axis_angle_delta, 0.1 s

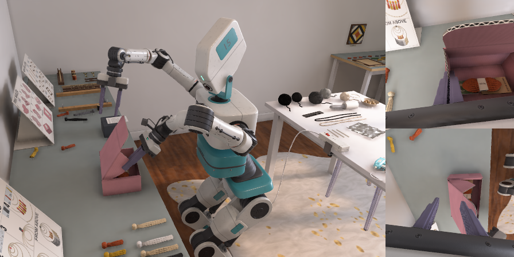R 550 -115 279, 22 23 -95, -96 22 -17, 55. L 503 104 127, 73 3 -68, 7 -100 3, 2. Base. Camera 577 1277 907, -26 -85 -46, -96 27 4

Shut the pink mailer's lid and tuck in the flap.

right position: -0.1 5.0 0.4; rotation: -0.28 0.02 0.96 9.0
left position: 0.1 0.0 -0.1; rotation: -0.73 0.68 -0.02 0.1; gripper: 0.0
base: 0.0 0.0 0.0
